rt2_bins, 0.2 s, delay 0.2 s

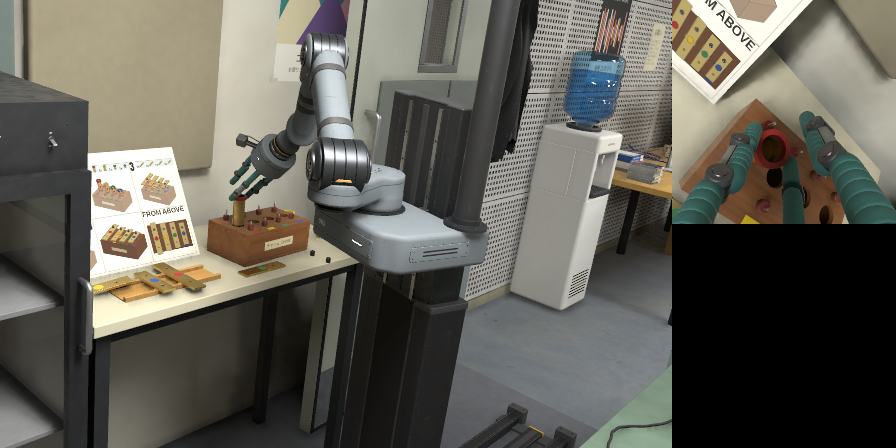R 130 -482 186, 18 -69 -71, 18 -68 71, 45. Base. Camera 944 1162 690, -54 -79 -30, -84 53 12

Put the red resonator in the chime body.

0 128 128 127 128 128 128 170 128 128 128
